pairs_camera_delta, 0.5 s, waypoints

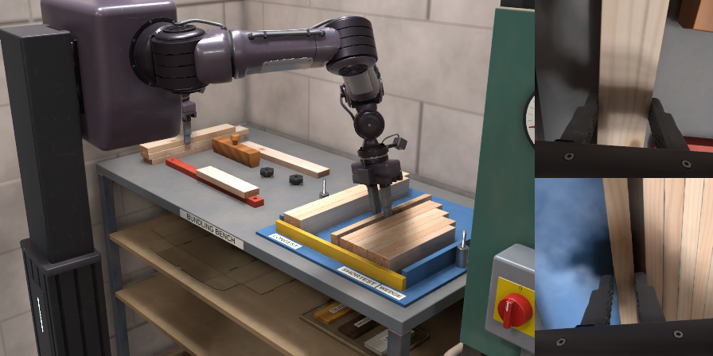R 264 79 1538, 18 97 17, 63 2 -78, 22. L -269 -127 2110, 2 93 36, 66 26 -71, 49. Base. Camera 685, -1 -93 -36

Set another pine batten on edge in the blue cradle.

R: position x=+1 y=-18 z=-3 grip=+1 | L: position x=+3 y=-47 z=-22 rotation rx=-0.4 ry=+0.1 rz=-0.2 grip=-10 | base forward=+0 left=+0 turn_left=+0.0
